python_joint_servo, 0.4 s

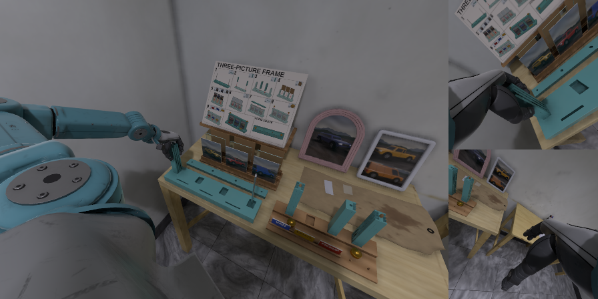R joints 63 90 -46 139 69 -73 53, 395 -334 283, 0 0 -100, 100 0 0, 96, tips 15 -12 123, 21 106 124, 4 106 125. L joints 87 113 -108 104 66 -27 30, 313 625 120, 1 1 -100, -92 -40 -1, 28, tips 16 -28 123, 27 -71 125, 5 -71 124. Torso joints 317. Base. Head 51 39. Camera 119 66 605, 49 60 -63, 77 -64 0
right.servo_j([1.099, 1.566, -0.805, 2.430, 1.202, -1.275, 0.918])
right.gripper.move(0.096)
right.move_thumb(0.015, -0.012, 0.123)
right.move_index(0.021, 0.106, 0.124)
right.move_middle(0.004, 0.106, 0.125)
left.servo_j([1.515, 1.968, -1.891, 1.813, 1.160, -0.472, 0.524])
left.gripper.move(0.028)
left.move_thumb(0.016, -0.028, 0.123)
left.move_index(0.027, -0.071, 0.125)
left.move_middle(0.005, -0.071, 0.124)
torso.move(0.317)
base.move(0.000, 0.000, 0.000)
head.move(0.883, 0.688)

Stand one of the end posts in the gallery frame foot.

right.servo_j([1.100, 1.563, -0.804, 2.430, 1.201, -1.277, 0.918])
left.servo_j([1.516, 1.950, -1.922, 1.794, 1.136, -0.444, 0.549])
left.gripper.move(0.013)
left.move_thumb(0.018, -0.051, 0.115)
left.move_index(0.025, -0.060, 0.123)
left.move_middle(0.005, -0.060, 0.120)
